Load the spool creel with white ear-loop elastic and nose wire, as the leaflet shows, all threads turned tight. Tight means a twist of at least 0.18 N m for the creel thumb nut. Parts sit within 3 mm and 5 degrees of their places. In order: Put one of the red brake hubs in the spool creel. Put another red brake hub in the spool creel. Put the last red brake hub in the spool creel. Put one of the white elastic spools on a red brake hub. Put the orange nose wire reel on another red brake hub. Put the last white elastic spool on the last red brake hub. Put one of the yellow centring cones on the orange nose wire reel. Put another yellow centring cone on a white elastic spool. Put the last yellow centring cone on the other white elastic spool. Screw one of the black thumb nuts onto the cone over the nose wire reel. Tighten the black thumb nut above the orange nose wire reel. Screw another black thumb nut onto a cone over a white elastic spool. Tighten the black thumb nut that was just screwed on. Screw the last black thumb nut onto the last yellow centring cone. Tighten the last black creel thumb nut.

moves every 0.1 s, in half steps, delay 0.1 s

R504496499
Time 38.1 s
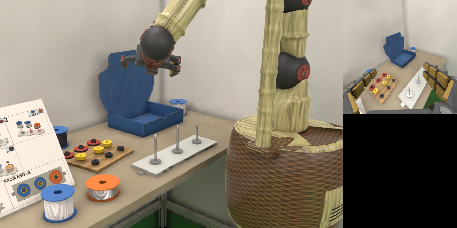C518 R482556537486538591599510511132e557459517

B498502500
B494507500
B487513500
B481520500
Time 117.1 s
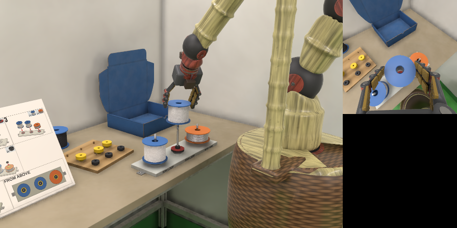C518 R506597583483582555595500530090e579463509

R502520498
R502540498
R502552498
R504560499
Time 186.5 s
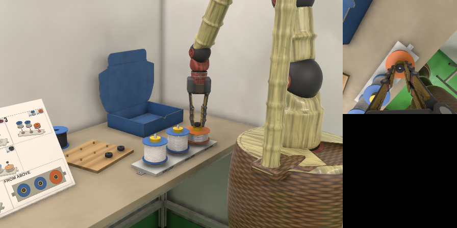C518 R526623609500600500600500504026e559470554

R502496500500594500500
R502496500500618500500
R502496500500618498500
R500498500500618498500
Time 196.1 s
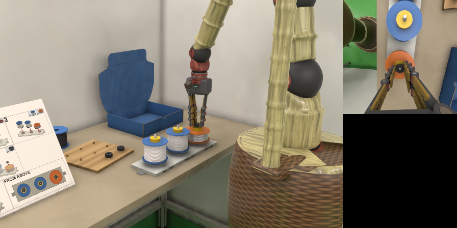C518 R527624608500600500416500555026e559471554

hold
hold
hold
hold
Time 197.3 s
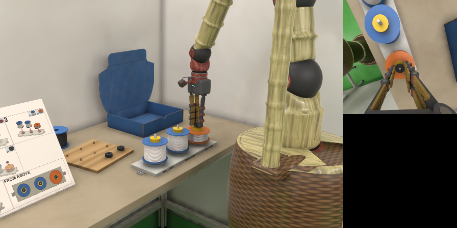C518 R526624608499600500448500585026e560471554

R502496500500532500500
hold
R504496499500504500500
hold
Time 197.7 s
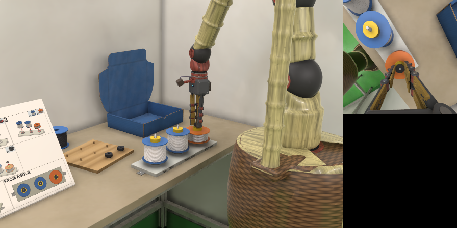C518 R526624608499600500464500593028e560471554

hold
hold
hold
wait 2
R500484498500498500500
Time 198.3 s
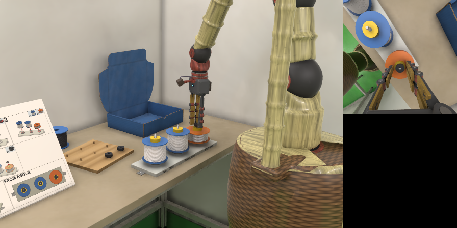C518 R527623608500600500464500593040e560471554

R497470497500494500500
R484454491502480502500
R472452484503462503500
R456462477504444507500
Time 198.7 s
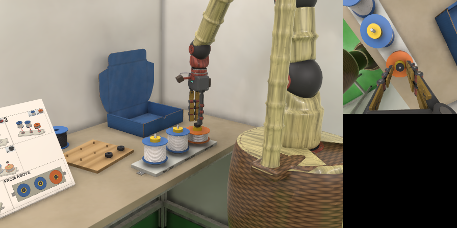C518 R525619608499600500459500591040e561468551

R447478475504434509500
R441488474504430509500
R439490474506428511500
R441492474507426513500
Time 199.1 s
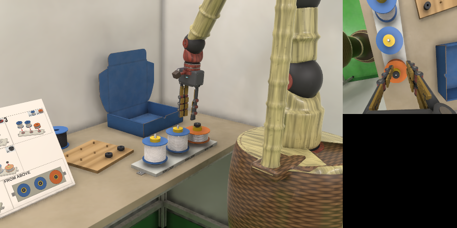C518 R515613603494600502425494565040e560465545

R443492472509426514500
R443494472509428514500
R441496472511428514500
R439498474515428513500
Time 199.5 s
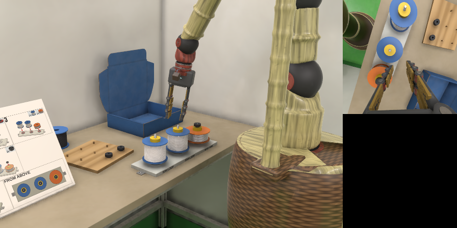C518 R502612597485599502403485519040e558465542

R441500474519430512500
R441500474524432509500
R443504474529432504500
R443504474530432498500
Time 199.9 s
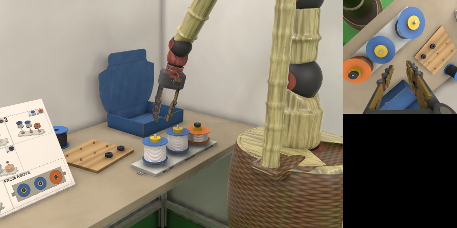C518 R490613592476597505408479468040e555467539

R445508473527432490500
R443510474523432485500
R441512474520432479500
R443514472515432476500
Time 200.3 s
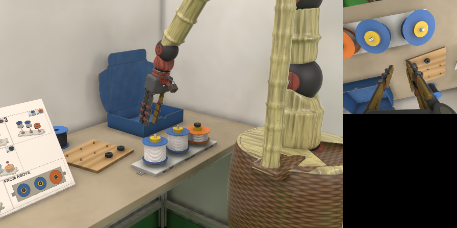C518 R478615586478597513433495426040e548469535

R443514472511432475500
R443514472505432476500
R443514472501432477500
R443516472496430480500
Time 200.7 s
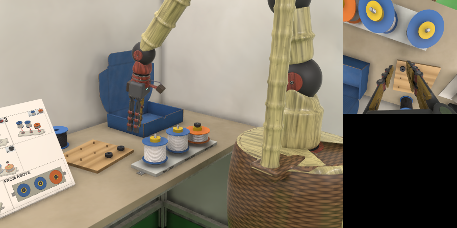C518 R465618580489599513476510403040e536474535

R441516472494428483500
R441516472491428488500
R442516470490430492500
R447516473491436496500
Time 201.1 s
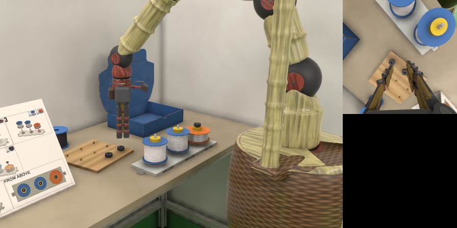C518 R453622574498600507527507404040e524481536

R454518477491446498500
R468522484494462499500
R482526492498476500500
R495522495498488502500
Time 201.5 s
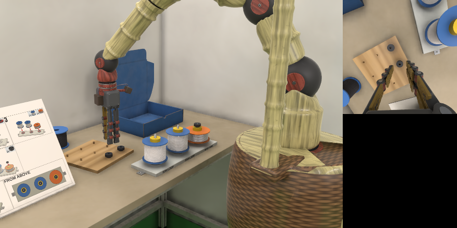C518 R443627570500600501562500421040e516488537

R499512496
R502504500
R502500500500500500500
hold
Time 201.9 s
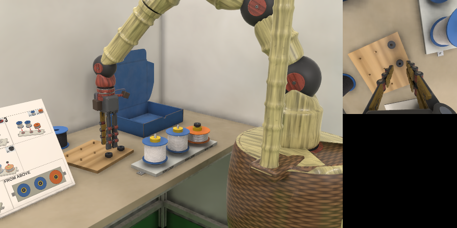C518 R441631569500600500566500425040e514491537

hold
R504496499
hold
R506494501
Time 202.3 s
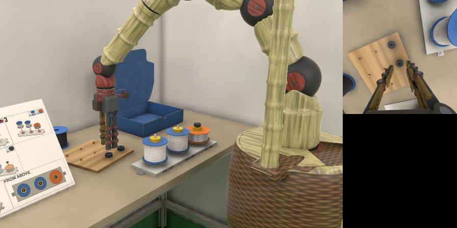C518 R441631569500600500566500425040e514491537

hold
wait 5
R504496499
R504498499
R504506499
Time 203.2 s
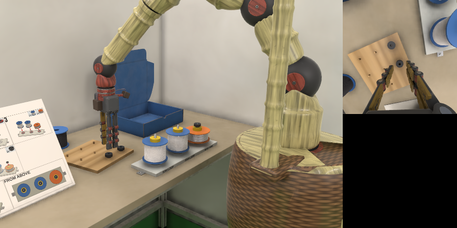C518 R442631569500600500566500425040e514491537

R502518500
R504530501
R504536501
R504534501502502500500
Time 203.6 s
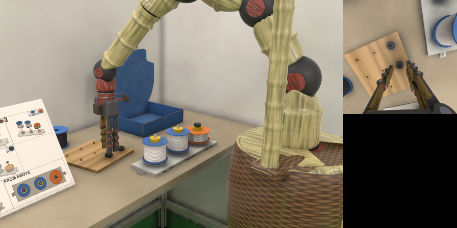C518 R442636569500600500566500425040e513493538

R502524500
R502512498
hold
hold
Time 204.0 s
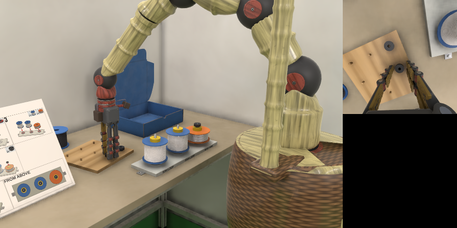C518 R442641569500600500565500424040e510497539

R502496502500500502475
hold
R504496499
hold
hold
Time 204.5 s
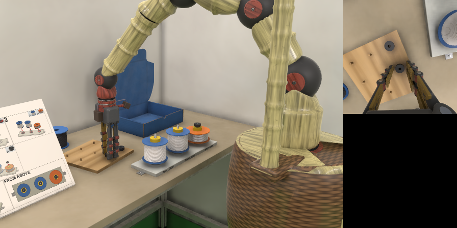C518 R442641569500600501565501424039e511496539

R502496500
hold
hold
hold
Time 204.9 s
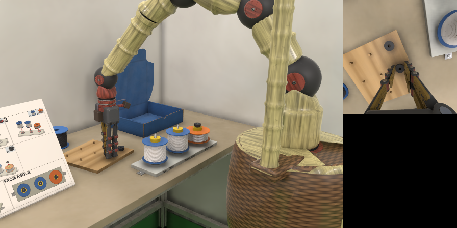C518 R442641569500600501565501424026e511496539

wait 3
R502496500
R500496500
hold
hold
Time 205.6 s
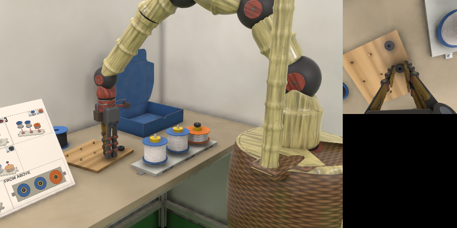C518 R442641569500600501565501424026e510496539

hold
R504484501
R506468501500498500500
R515446503500492502500
R531434503504484501500
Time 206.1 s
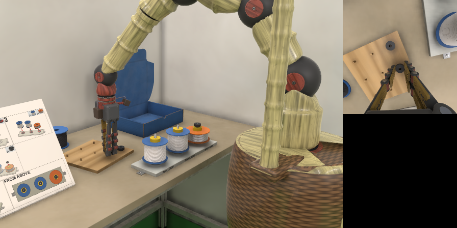C518 R442637569499600501566501425026e512495538

R557428508513470503500
R583430513521458504500
R595434514527452502500
R598436516529450500500
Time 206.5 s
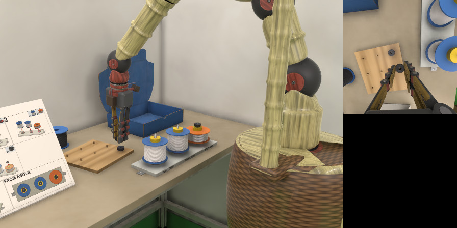C518 R454624571495599511581510443026e523482534

R600444515530448496500
R602450517525448491500
R606456516509448484500
R608460515491448479500
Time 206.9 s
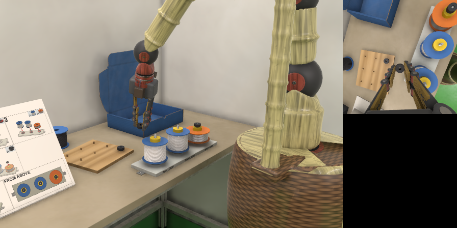C518 R474613575490596526596516478026e541469527

R608468515479450478500
R603474514473452481500
R594480510472456486500
R586482508477460491500
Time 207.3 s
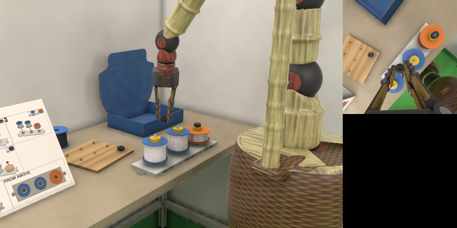C518 R495607578497599510599502511026e553461529

R567496506484470493500
R544510505491480496500
R521518504
R509514502
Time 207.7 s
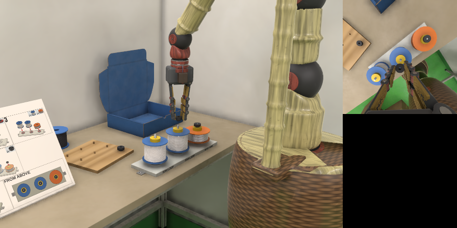C518 R507607579500600500595500530026e558459532

R504506499
hold
hold
hold
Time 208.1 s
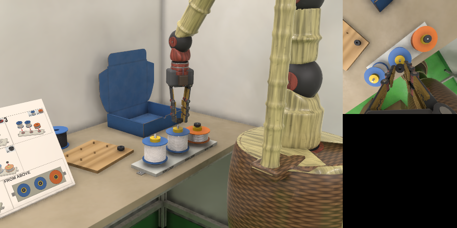C518 R507609579500600500595500530026e557460533

hold
hold
hold
hold
R502498502
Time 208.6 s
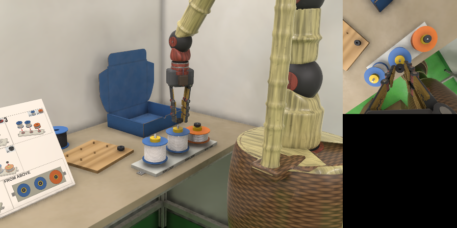C518 R507609580500600500595500530026e557460533

R501500506
R500500508
R500500510
R500500508
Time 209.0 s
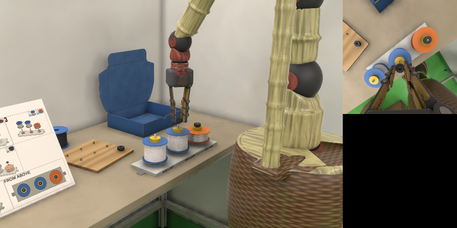C518 R507610581500600500595500530026e557461534

R500502508
R500502508
R502504508
R501504506
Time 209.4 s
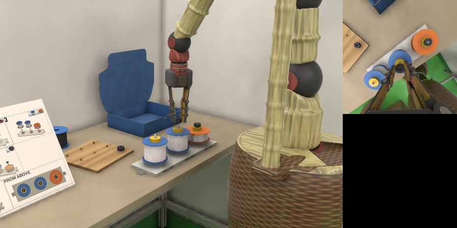C518 R506611583500600500595500530026e556461535

R502506502
R502506500
R502508500
R502508500
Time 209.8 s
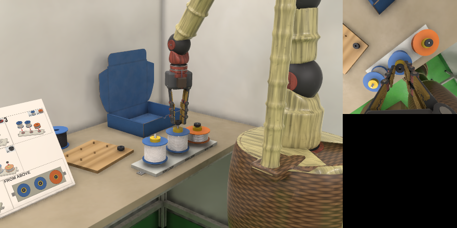C518 R506612583500600500595500530026e555462537

R502508500
R504508499
R504506499
R502504500
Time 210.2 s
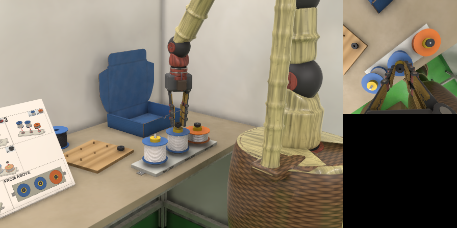C518 R506615583500600500595500530026e554463538

R502504500500498500500
R502498500500500500500
hold
hold
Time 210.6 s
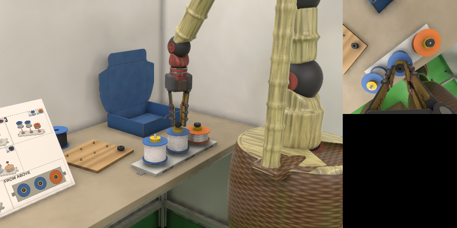C518 R506615583500600500595500530026e554464538

hold
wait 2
R502498500500546500500
R502498500500592500500
R502498500500616500500
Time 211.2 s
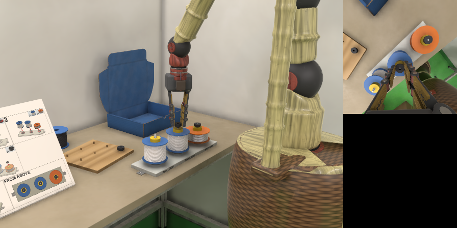C518 R506615583500600500599500511026e554463538

R502498500500618500500
R502498500500620500500
R502498500500622500500
R500498500500620500500
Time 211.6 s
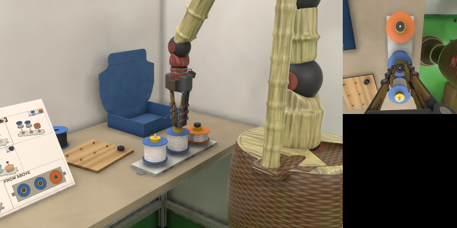C518 R506615583500600500575500434026e554463538

R500498500500620500500
R500498500500620500500
R500498500500620500500
R500498500500620500500
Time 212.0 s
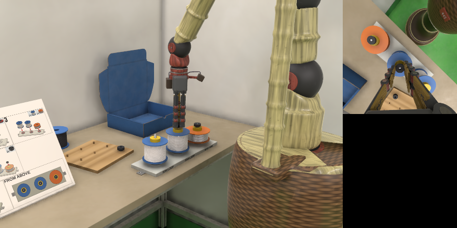C518 R506615583500600500501500400026e554463538

R500498500500620500500
R500498502500620500500
R500498502500620500500
R500498502500622500500
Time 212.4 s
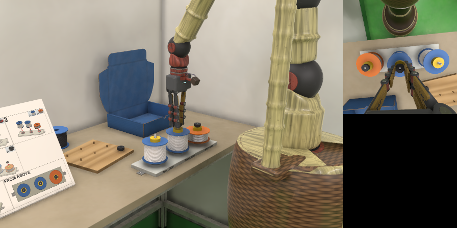C518 R506615583500600500427500432026e554464538

R500498502502622500500
R500498502502620500500
R500498502502620500500
R500498502502620500500
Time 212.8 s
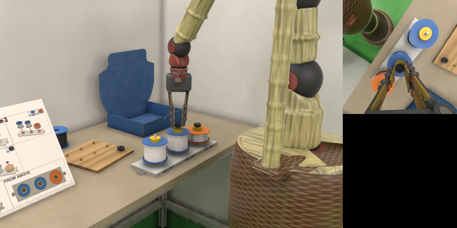C518 R506615583500600500400500509026e554464538

R500498502502620500500
R500498502500620500500
R500498502500620500500
R502498502500620500500
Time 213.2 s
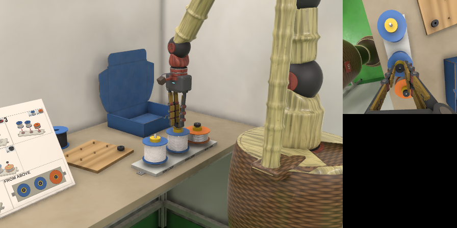C518 R506615583500600500440500580026e554464538

R502498502500620500500
R502498502502620500500
R502498502500612500511
R502498502500574500500
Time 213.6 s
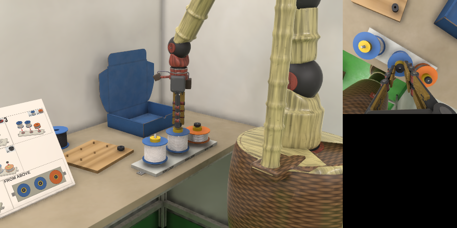C518 R506615583500600500519500598026e554464538

R502498502500532500500
hold
hold
hold
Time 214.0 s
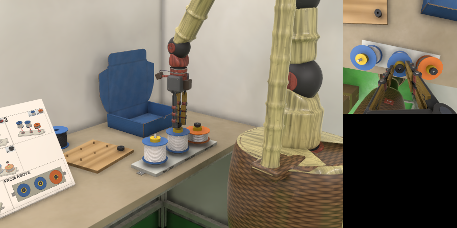C518 R506615583500600500541500591037e554464538

R504496499500492500500
R504496499500454500500
R502498500500410500500
R502498500500386502500
